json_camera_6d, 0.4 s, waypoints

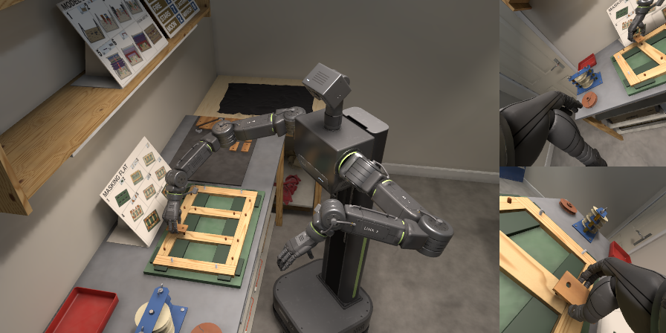R -295 247 1629, 3 79 61, -21 60 -77, 33, tips 12 15 105, 20 61 105, 5 61 105, -8 36 47, -18 35 43. L 140 282 1217, 3 80 60, 97 -16 16, 81, tips 13 10 103, 18 -89 104, 3 -90 105, -11 -90 102, -24 -88 86. Base. Camera 1243, -3 -80 -60
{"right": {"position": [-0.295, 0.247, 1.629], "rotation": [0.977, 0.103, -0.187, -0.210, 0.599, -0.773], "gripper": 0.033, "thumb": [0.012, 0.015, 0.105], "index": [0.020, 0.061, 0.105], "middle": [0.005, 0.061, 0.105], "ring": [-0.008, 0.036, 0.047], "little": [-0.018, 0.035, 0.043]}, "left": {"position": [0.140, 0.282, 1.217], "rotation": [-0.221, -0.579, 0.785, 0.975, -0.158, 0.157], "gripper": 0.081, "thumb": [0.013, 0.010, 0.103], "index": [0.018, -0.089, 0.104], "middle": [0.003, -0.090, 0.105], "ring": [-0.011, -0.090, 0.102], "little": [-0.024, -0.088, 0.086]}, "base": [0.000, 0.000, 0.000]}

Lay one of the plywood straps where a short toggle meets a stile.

{"right": {"position": [-0.296, 0.251, 1.633], "rotation": [0.977, 0.101, -0.187, -0.211, 0.593, -0.777], "gripper": 0.018, "thumb": [0.013, 0.033, 0.101], "index": [0.019, 0.052, 0.103], "middle": [0.004, 0.053, 0.102], "ring": [-0.008, 0.035, 0.047], "little": [-0.018, 0.035, 0.043]}, "left": {"position": [0.140, 0.281, 1.217], "rotation": [-0.220, -0.578, 0.786, 0.975, -0.158, 0.157], "gripper": 0.081, "thumb": [0.013, 0.010, 0.103], "index": [0.018, -0.089, 0.104], "middle": [0.003, -0.090, 0.105], "ring": [-0.011, -0.090, 0.102], "little": [-0.024, -0.088, 0.086]}, "base": [0.000, 0.000, 0.000]}
